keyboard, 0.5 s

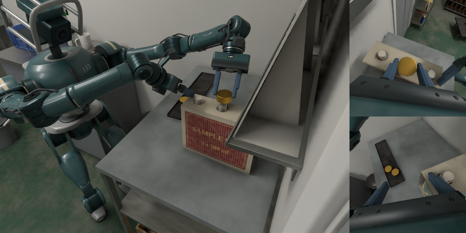R -11 434 697, 50 70 50, 72 -2 -69, 105. L 131 395 599, -25 72 -64, -93 0 36, 48. Base. Camera 656, -4 63 78, 100 6 0

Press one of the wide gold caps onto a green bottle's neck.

L> a5 f12 s11 x10
